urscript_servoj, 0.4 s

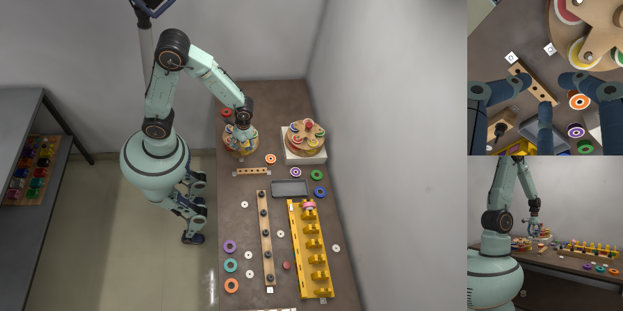R joints 7 4 131 1 36 -29, 325 -40 145, 0 0 -100, 93 37 0, 34, tips 0 -25 146, 22 12 146, -22 13 146. Torso joints 270. Base. Camera 242 -829 1290, 3 54 -84, 100 -5 0
servoj([0.1162, 0.0777, 2.2867, 0.0246, 0.6367, -0.5129])
rq_move(193)
set_thumb([0.000, -0.025, 0.146])
set_index([0.022, 0.012, 0.146])
set_middle([-0.022, 0.013, 0.146])
set_torso([0.270])
set_base([0.000, 0.000, 0.0000])

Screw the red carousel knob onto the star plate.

servoj([0.1125, 0.0773, 2.2870, 0.0224, 0.6365, -0.5074])
set_base([0.000, -0.059, 0.0000])
